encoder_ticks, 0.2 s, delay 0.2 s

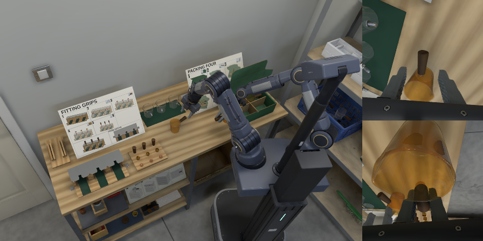R joints -44 59 11 89 4 29 113, 324 274 988, -11 49 -86, -92 -38 -11, 20. L joints 29 22 -1 109 -46 37 -45, 395 459 965, 8 23 -97, -75 -63 -21, 50. Torso joints 590. Base. Camera -771 652 2323, 63 -9 -77, -8 -100 5
1548,2721,2170,3059,2089,2379,3333,20,2377,2298,2039,3286,1521,2463,1540,50,590,0,0,2048

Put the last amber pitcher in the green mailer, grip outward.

1547,2719,2169,3059,2089,2379,3334,0,2396,2395,2006,3267,1452,2373,1590,50,590,0,0,2048
